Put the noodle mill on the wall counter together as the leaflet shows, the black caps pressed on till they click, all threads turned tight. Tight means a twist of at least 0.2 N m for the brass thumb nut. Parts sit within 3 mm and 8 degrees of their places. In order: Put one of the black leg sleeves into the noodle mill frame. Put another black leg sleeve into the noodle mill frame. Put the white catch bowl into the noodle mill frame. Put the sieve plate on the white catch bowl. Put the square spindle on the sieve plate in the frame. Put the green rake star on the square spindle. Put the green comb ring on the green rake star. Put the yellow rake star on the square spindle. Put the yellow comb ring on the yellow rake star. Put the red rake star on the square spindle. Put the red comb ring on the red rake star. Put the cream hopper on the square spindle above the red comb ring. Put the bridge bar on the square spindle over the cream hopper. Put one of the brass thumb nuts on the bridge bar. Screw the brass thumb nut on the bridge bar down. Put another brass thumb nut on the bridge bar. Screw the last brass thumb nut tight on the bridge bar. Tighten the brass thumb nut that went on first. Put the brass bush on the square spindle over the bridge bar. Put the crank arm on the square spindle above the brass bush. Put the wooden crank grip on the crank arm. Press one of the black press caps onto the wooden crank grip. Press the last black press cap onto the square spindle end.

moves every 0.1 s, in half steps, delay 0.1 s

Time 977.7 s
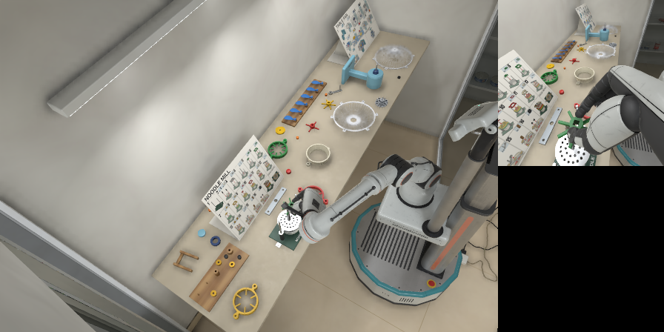C552 R496814438450580533556501583011t522543676i522586678m510564589r486561580l469559572e595781448

R501500501500498500500t501504499i500497499m499500502r499500501l501500501
Rt501504499m499499503r500499502l501499502
R497500506499500501500m500499503
R488502513499504501500m500499502r500499502l501499502
R481504520499506501500
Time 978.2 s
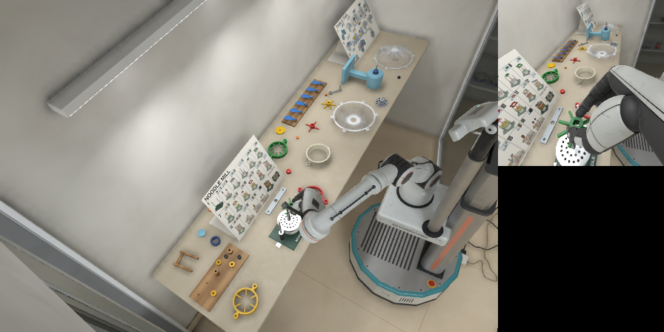C552 R495814438449580533556502583011t523543676i522587678m509563592r486560582l469558574e595780448

R479508522499506501500
R483510517i501494499m500500501
R493514507i500495499
R501516501500500503500
R504518501
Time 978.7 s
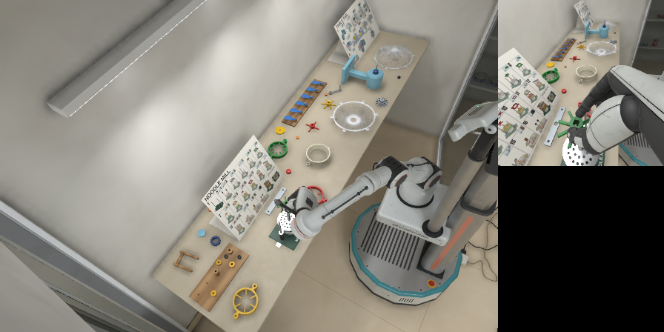C552 R491818442450580534559502581011t523543676i522587678m509562593r486559583l469558575e591784448

R504518501t500504499
R503516503i501495499
R501510501
R501504501
R504500501
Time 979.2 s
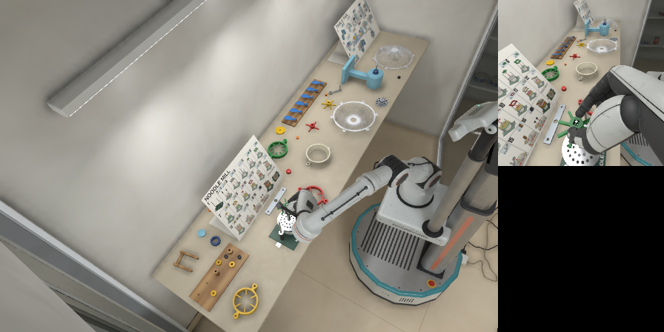C552 R491822442450579534559503581011t523542676i522587679m509562593r486559583l469558575e592783449

R504498501
hold
hold
hold
R504498504
hold
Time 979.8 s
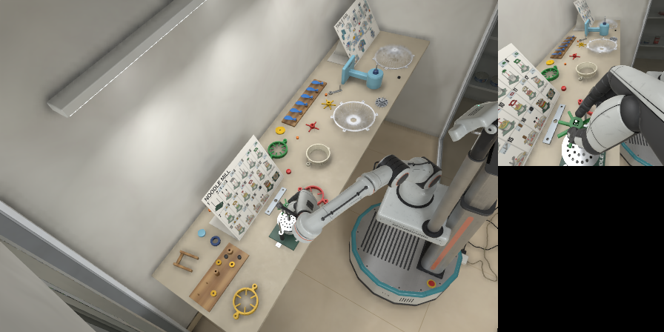C552 R491822442450579534559503581011t523542676i522587679m509562593r486559583l469558575e592782449

hold
hold
R503514503
R503530503
R501546501
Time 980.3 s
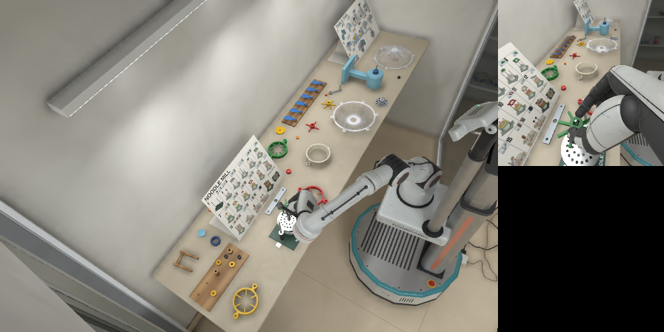C552 R491825442450579534559503581011t523542676i522587679m509562593r486559583l469558575e592782449

R503552500t500505499i500494498
R504548501t500507499i501493498m500501499r500501499l500501499
R504532501t500508498i501492497m500501498r500501498l500501498
R503520500499500499500t500509498i501491498m500501497r500501497
R501514501t501508498i501493498
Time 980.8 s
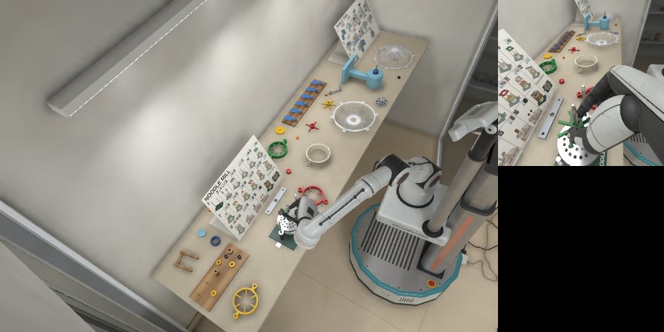C552 R491836442450579534559502581011t522542677i522586678m509563591r486560581l469559574e592782449

R501508501t501504499i501496499
Rm500500501r500500501l501500501
Ri500496499m500500503r500500502l501500502
hold
hold
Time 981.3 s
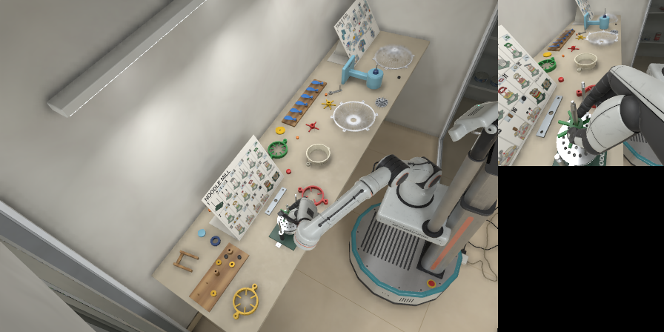C552 R491838442450580534559502581011t523542677i522586678m509563592r486560582l469559574e592782449

hold
R503510503
R503524503500498500500m500499501r500499501l501499501
R503538503500494500500
R504544501500494500500t500505499
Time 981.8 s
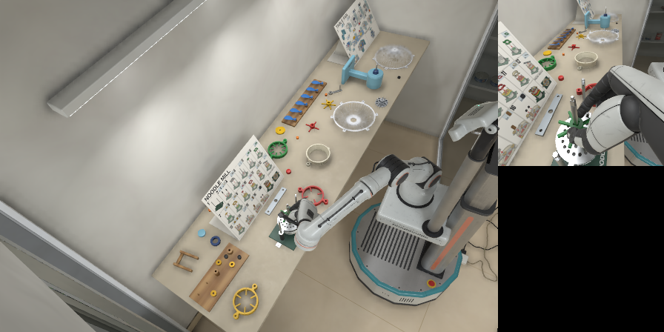C552 R491842442450580534558502581011t523542677i522587678m510563593r486560583l470558575e592782449

R504542501499494501500t500506498i501494498m500501499r499500499l500501499
R503534500t500508498i501493498m500501498r499501498l500501498
R503520500t500509498i501492498m500501497r500501497
R503512500t500507498i501493498r500501497l500501498
Rt500504499i500496499r500501499l500500499
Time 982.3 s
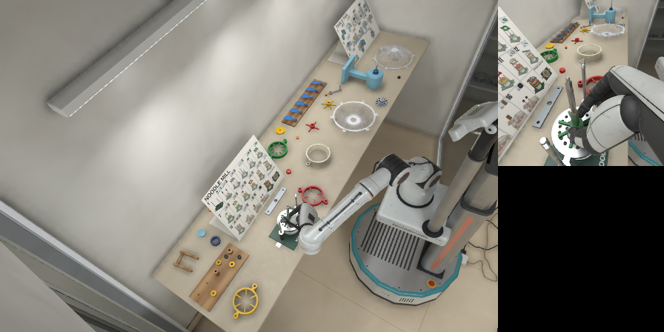C552 R491851442448579532555503583011t522543676i522586678m510564591r486560581l469559574e593782449

Rt500503499i500497499m500500501l500500501
Rt500502500i500499500m500500501r500500501
Rt500501500i500501500l501500501
Rt500499500i500502500
Rt500498500i500502500
Rt500498500i499503500
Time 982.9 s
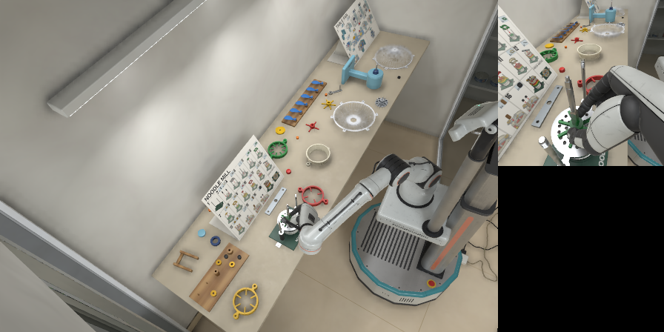C552 R491852442448579532555503583013t522541676i522587678m510564591r486561581l469559574e593782449

Rt500495500i499508500m500499502r500499502l500499501
Rt500493500i499513500m499499507r500497504l501497504
Rt499496500i499514500m499500506r500499504l500499504
Ri499511500m499500506r500499503l500499503
Ri499507500m500501505r500497505l501498504
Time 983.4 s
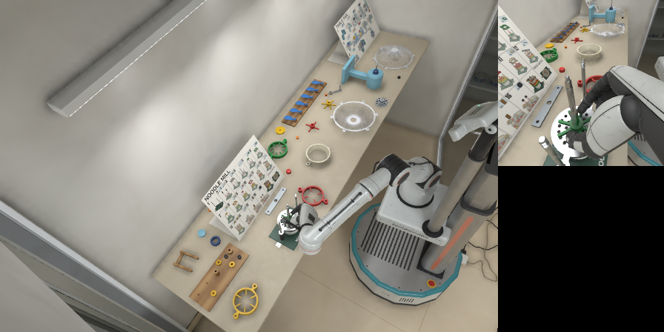C552 R491852442448579532555503583025t522535677i522599677m509563597r486559586l469557578e593782449

R503500503500500500500m500500503r500497505l502498504
Ri499502501m500500503r500498504l501499504
Rt500501500i500504501m500499504r500501504l500501504
Rt500506499i500498500m500499502r500502502l500501501
R501500501t501511498i501491499m500500497r500502498l501501497
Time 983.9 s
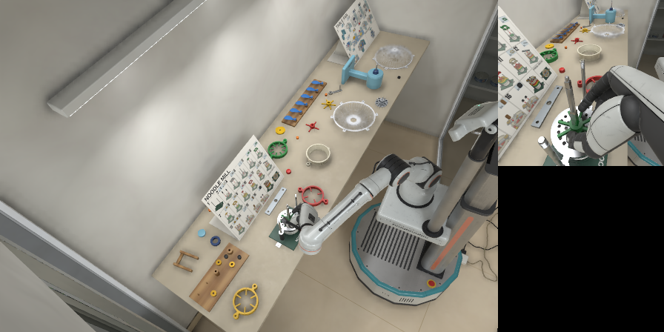C552 R492852442448579532555502583026t521535677i522603678m509562604r486556592l469555584e593782449

R510490496t502518496i502483497m500500495r500500496
R524474490500498500500t501517496i502481496m500500497r500500497
R537446491500494500500t500499501i500501501m500499500r500500499l501500500
R542426496499490499500t499465505i498533505m500500503r500500503l500500503
R541410509497486497500t499448504i498545504m500500503
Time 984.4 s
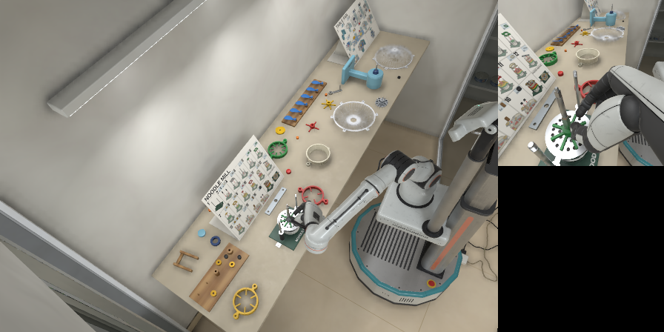C552 R497844440447580530552502585007t522548675i523591677m509561600r486557589l470556581e597778450

R537400522498482496500t499452500i499537500m500500503r500500503
R533396535498476496500i500523498m500500504r500500502l500500502
R528408546500472494500
R518426565500470494500
R509446578501468493500
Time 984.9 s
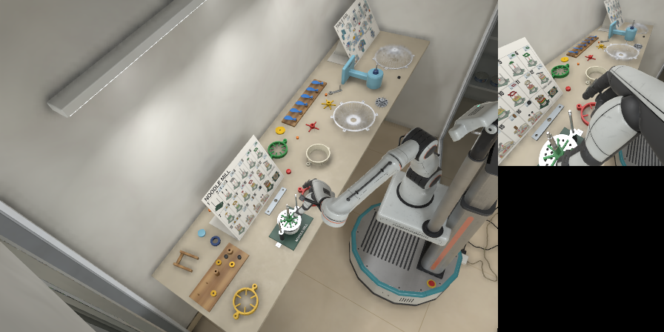C552 R506819448445582516532502595087t521493676i521640678m509562605r486557594l470556584e615763463

R501468589501464493500
R497484593503464494500
R492494595503466494500
R490496598503466494500
R488498599503464494500
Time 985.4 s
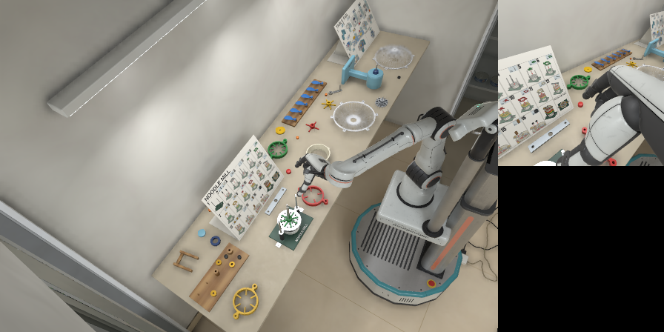C552 R504813471448586499498500600087t521492676i521641678m509562606r486557594l470556585e635756480

R490498598503464494500
R490498598503466494500
R490498598503466494500
R488500599503466494500
R487500598501466496500
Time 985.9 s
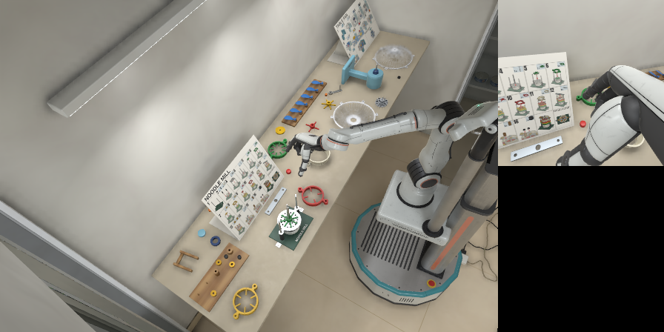C552 R501814496458589483464500593087t521492676i522641678m509562606r486557594l470556585e647756484

R484508595501466496500
R484516595504466496500
R481526592506468497500
R479534588504468498500
R478548587504468498500
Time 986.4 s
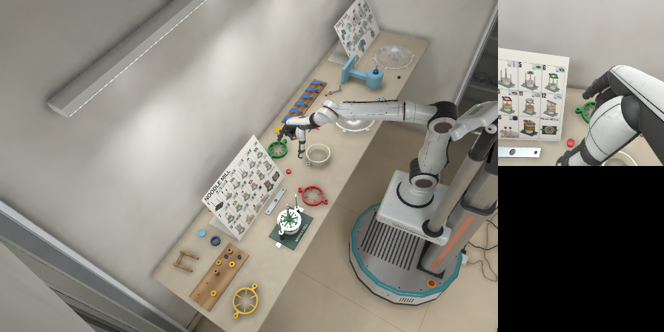C552 R496818520470592473435501576087t521492676i522641678m509562606r486557594l470556585e641756485

R475560587504466498500
R471570583504466498500
R471574580506468500500
R471580577507468498500
R471578574506468500500
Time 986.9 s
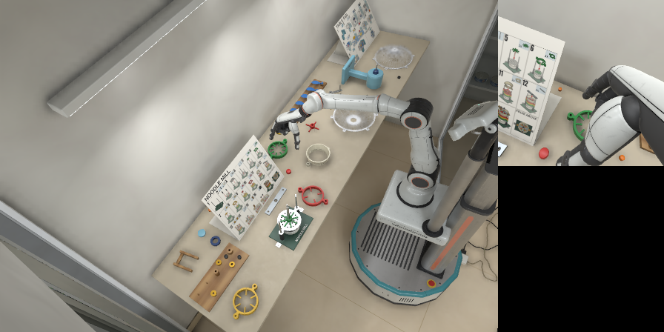C552 R489835542482594470414500550087t521492676i522641678m509562606r486557594l470556585e622760497

R471580574506468500500
R472578573506470500500
R475574570504470498500
R476566563503472500500
R481552546503480500500
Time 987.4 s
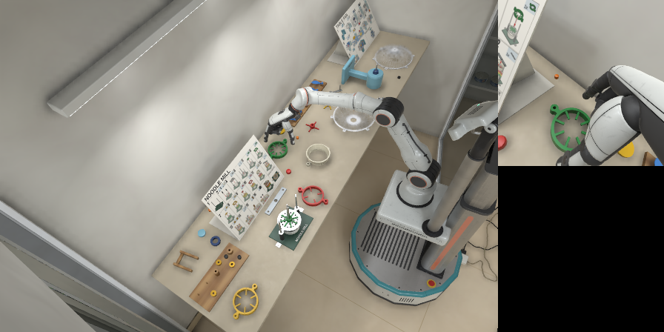C552 R481856561494596471402501522087t521492676i522641678m509562606r486557594l470556585e602773516

R488534530501488501500
R495516514503494503500
R500506506501498501500
hold
hold
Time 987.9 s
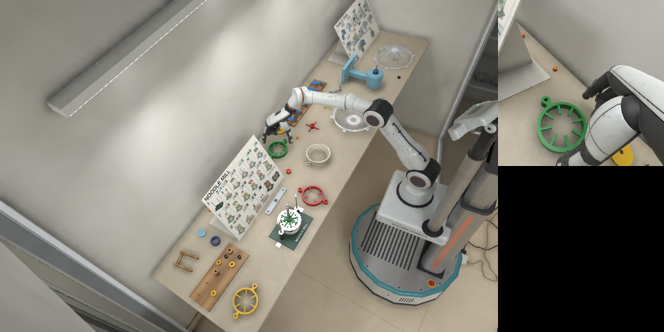C552 R479862567497596472401500513087t521492676i522641678m509562606r486557594l470556585e595782524

hold
hold
R501496499
hold
hold
R501498499
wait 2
R500506489
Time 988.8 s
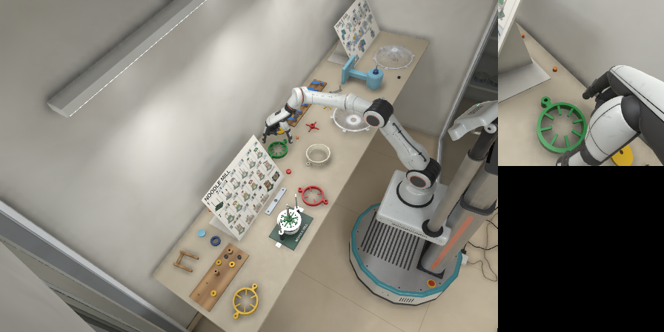C552 R479862567496596472401500513087t521492676i522641678m509562606r486557594l470556585e595782524

R498514476
R498526470
R499532475501502501500
R501534482
R503528491
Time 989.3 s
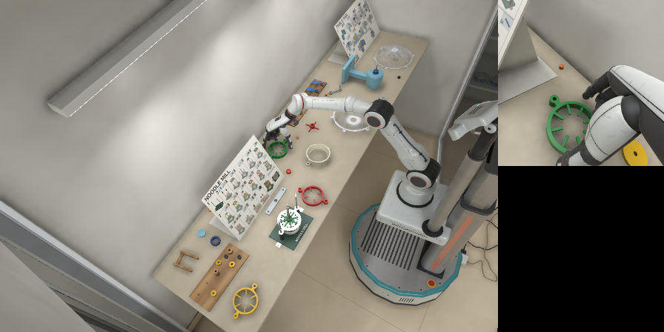C552 R478869561496596472401500514087t521492676i522641678m509562606r486557594l470556585e595781521

R501516499
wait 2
R503498500t500503500i500499500
Rt500506500i500496500
Rt500506500
Rt500506500i500496499
Rt500506500i500496499
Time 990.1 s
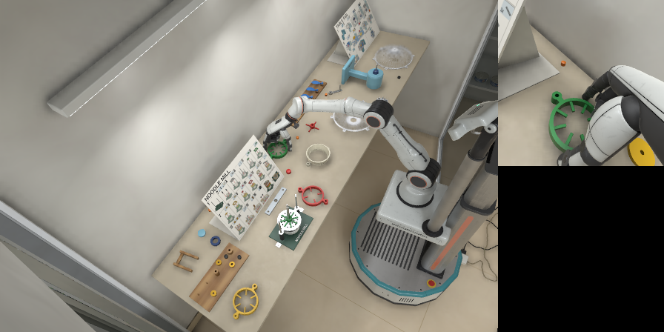C552 R478872561496596472401499514080t521498676i522637678m509562606r486557594l470556585e594781521

Rt500506500i500496500
Rt500506500i500493500
Rt500506500i500493500
Rt500503500i500497500
Rt500510501i500492502m500500497r499500498l501500498
Rt501517501i501485502m500499495r500500496l501500496
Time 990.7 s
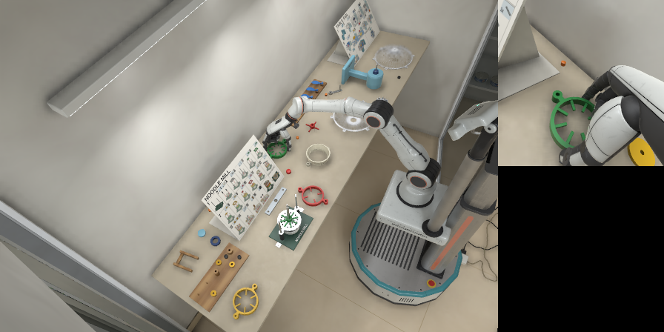C552 R478872561496596472401500514071t521504676i522631677m509562606r486557594l470556585e594781521

Rt501520500i501481501r500500496
Rm500500495r500500496l501501496
Rm500500495r500500496l501501496
Rr500500496
Rm500500496r500501496l500501497
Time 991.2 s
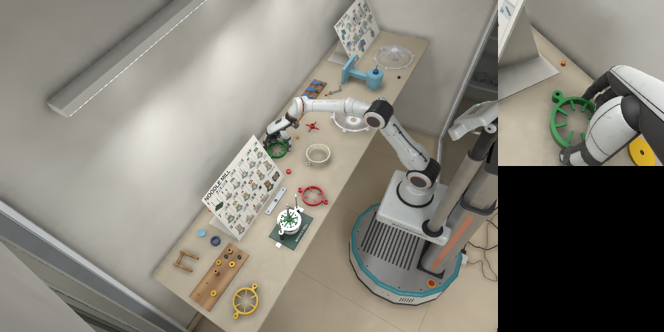C552 R478872561496596472401499514068t521506677i522630678m509561598r486557588l470557579e594781521

Rm500500496r500501496l500501497
hold
R501484499m500501496r499501497l500501497
R503466497
R503438491r499502498l500501498
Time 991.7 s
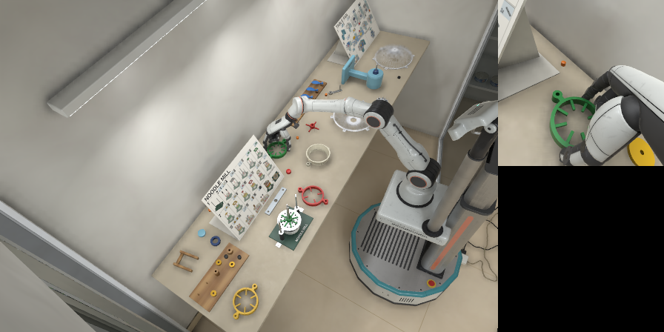C552 R478871561496596472401500514068t522506677i522630678m509561592r486558582l470558574e594781521

R502416483500498500500m500502498
R504400476
R504394473r500502499l500500499
R502392472
R502390472
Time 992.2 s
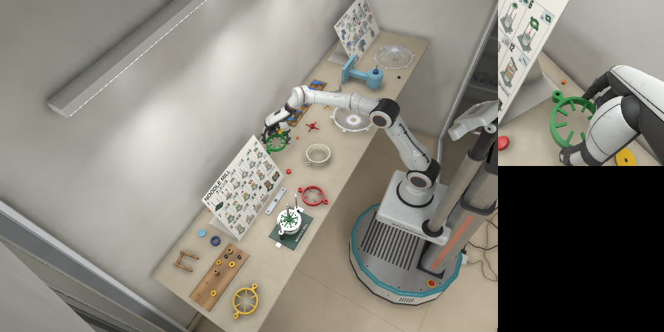C552 R479848556495596472401499513070t522506677i522630678m509564589r486560580l469559573e599775516

R505392466499498499500
R506398456
R504408438
R507422421500498500500
R508444405500496500500
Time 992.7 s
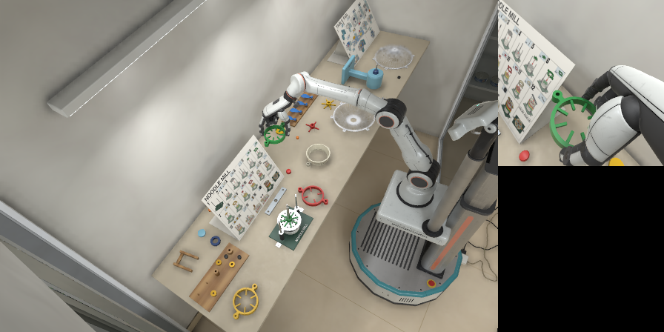C552 R480821545496596472401500513070t522506677i522630678m509564589r486561580l469559572e603770510

R510464396
R510482394499498499500
R510492391
R510498388499498499500
R510498388500496500500
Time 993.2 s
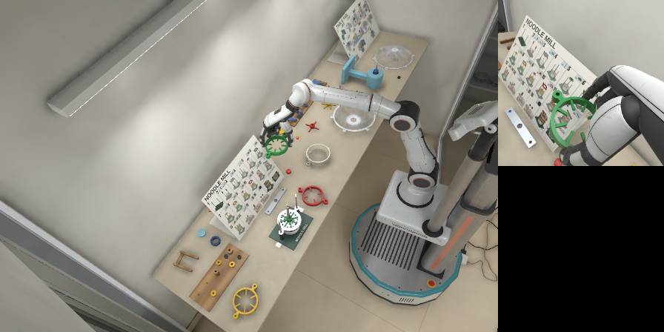C552 R482813517497596472401500511070t522506677i522630678m509564589r486561580l469559572e613763497

R510496391
R512496389
R513498388497498500500
R512498389
R510500391499496501500
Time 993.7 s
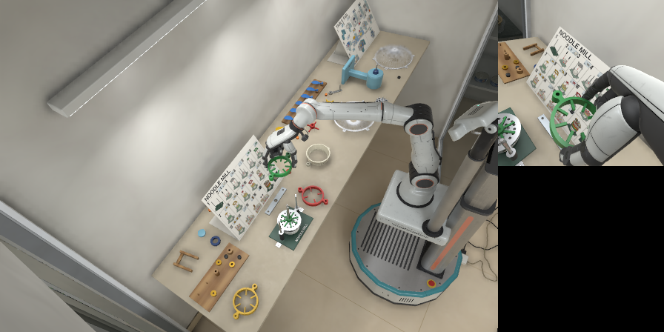C552 R485813486498596472400500509070t522506677i522630678m509564589r486561580l469559572e621759488

R510500391
R512500389
R512500389500498500500
R510510402
R509520415497498500500
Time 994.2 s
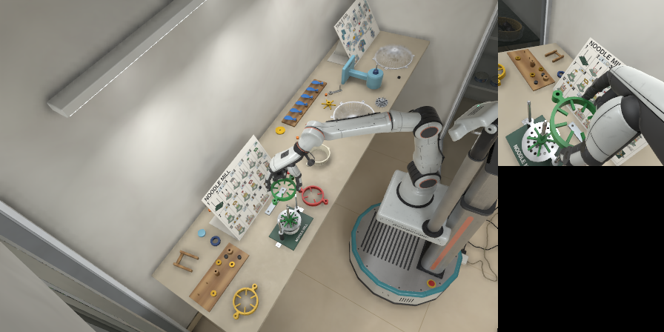C552 R488814455498596472400500507070t522506677i522630678m509564589r486561580l469559572e625758483

R507528446497498500500
R504530479
R501520499
R501506501
hold
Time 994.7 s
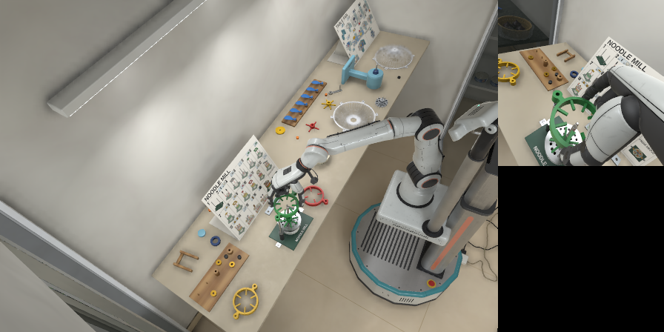C552 R489821443499596472400500506070t522506677i522630678m509564589r486561580l469559572e625758481

hold
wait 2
R503496503
R504496504
hold
hold
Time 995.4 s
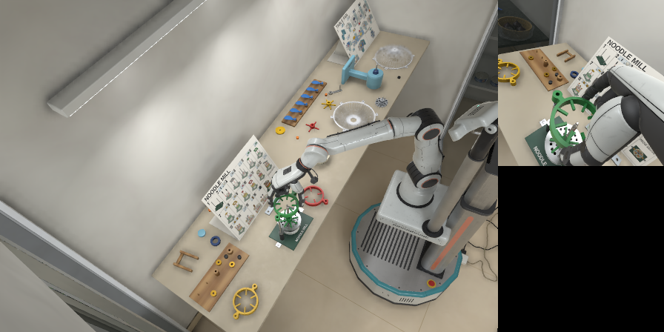C552 R489820443498596472400500506070t522506677i522630678m509564589r486561580l469559572e625758481

hold
R506506500500502500500
R507514498
R507518498
R504516501
R503514503
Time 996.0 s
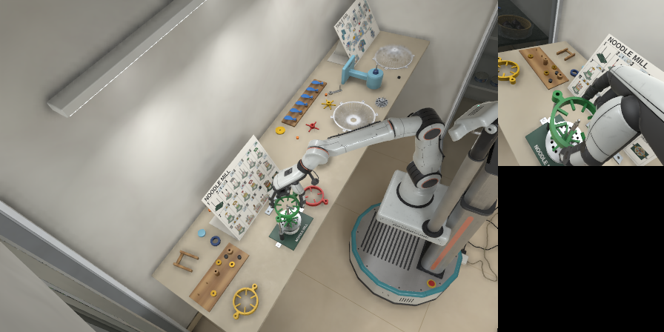C552 R490823443498596472400500507070t522506677i522630678m509564589r486561580l469559572e626758481

R501512501
R503512500
R503512500
R501506501
R501500501
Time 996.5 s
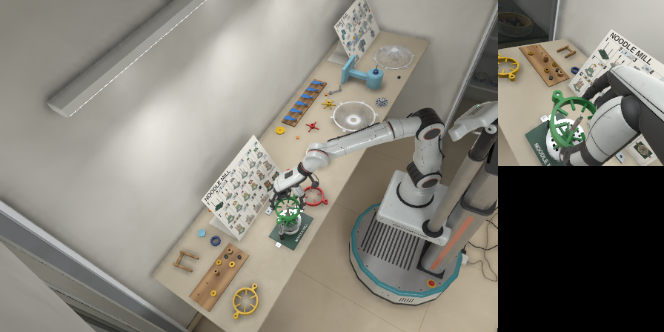C552 R490828443498596472400500507070t522506677i522630678m509564589r486561580l469559572e625758481

hold
hold
R504512501
R504528501
R501548501
